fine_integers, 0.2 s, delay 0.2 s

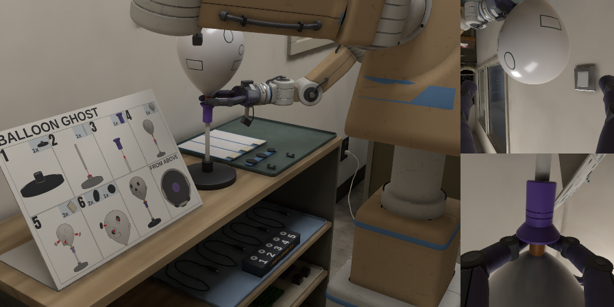R 543 -5 217, 42 91 4, -91 42 -2, 13, tips 0 -15 145, 0 15 146. L 447 130 430, 52 -74 -42, 82 57 0, 126, tips 0 75 146, 0 -74 147. Base. Camera -241 1013 560, 53 -77 -36, -82 -57 0
54261,-540,21687,-8754,13429,8849,1333,0,-1484,14528,0,1510,14597,44726,13019,42973,9518,18303,-6109,12610,0,7454,14603,0,-7403,14656,0,0,0

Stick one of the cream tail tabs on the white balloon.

54148,-508,21971,-8774,13420,8847,2570,0,-2106,14628,0,2093,14615,44585,13020,43040,9520,18290,-6099,12610,0,7455,14602,0,-7402,14656,3,5,1
